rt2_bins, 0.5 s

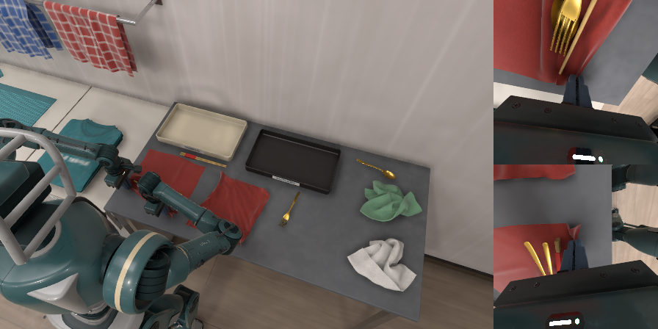R 330 -32 13, 1 -1 -100, -100 1 -1, 2. L 380 162 13, 0 0 -100, -100 -1 0, 3. Base. Camera -62 -529 1122, 52 21 -83, 34 -94 -3

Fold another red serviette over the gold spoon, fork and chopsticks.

0 128 128 128 128 128 128 252 130 128 128 128 128 128 255 128 128 128
